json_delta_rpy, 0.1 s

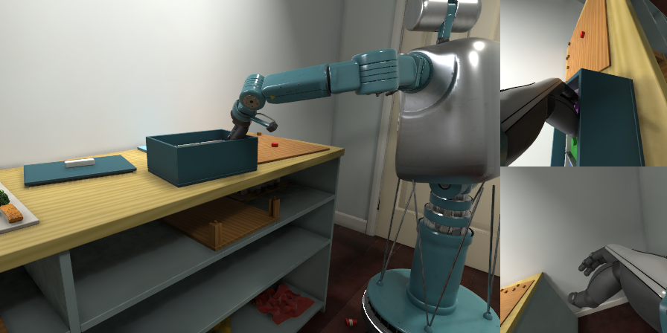R 518 -328 1010, 19 88 -43, 98 -21 0, 48, tips 15 15 124, 24 78 126, 6 78 125. L 359 684 861, 34 36 -87, -77 64 -3, 14, tips 14 -27 124, 15 -68 125, 6 -45 63. Base. Camera -435 1174 1068, 78 -56 -27, -58 -81 2

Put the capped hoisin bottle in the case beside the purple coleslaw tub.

{"right": {"grip": 0.51}, "left": {"position": {"x": -1.1, "y": -0.7, "z": 2.4}, "grip": 0.20, "thumb": {"thumb_x": -0.1, "thumb_y": 2.9, "thumb_z": 0.0}, "index": {"index_x": 0.0, "index_y": -2.1, "index_z": 0.1}, "middle": {"middle_x": 0.0, "middle_y": -0.2, "middle_z": 1.3}}}
